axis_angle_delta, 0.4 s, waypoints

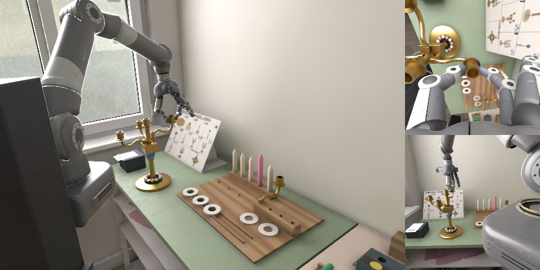R 695 -105 1074, 6 -8 -100, 60 -79 10, 22, tips 0 -25 175, 30 108 170, 0 21 178, -30 94 177. Base. Camera -496 -482 1405, 93 18 -33, 18 -98 -5

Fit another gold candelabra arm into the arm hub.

position: 0.0 0.0 -1.4; gripper: 0.8; thumb: 0.0 3.0 -1.4; index: 0.0 0.0 0.0; middle: 0.0 -4.5 -2.6; ring: 0.0 0.0 0.0
base: 0.0 0.0 0.0
